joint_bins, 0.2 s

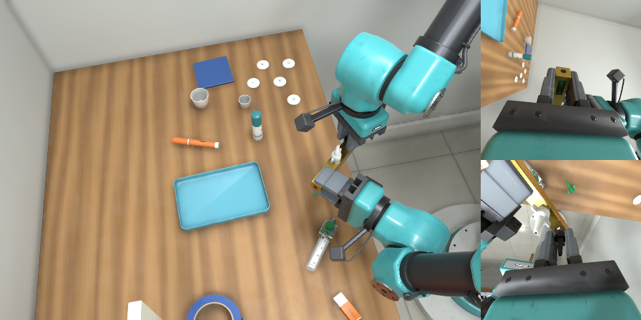R joints -29 42 101 -24 50 19, 596 1 968, 0 0 -100, 47 -88 1, 17. L joints 7 49 113 131 65 -91, 652 73 932, 77 -64 0, 0 0 100, 22. Camera 755 466 1672, 6 -52 -85, -100 1 -8

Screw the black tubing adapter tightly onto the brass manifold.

128 128 128 128 128 146 40 128 128 128 128 128 128 2
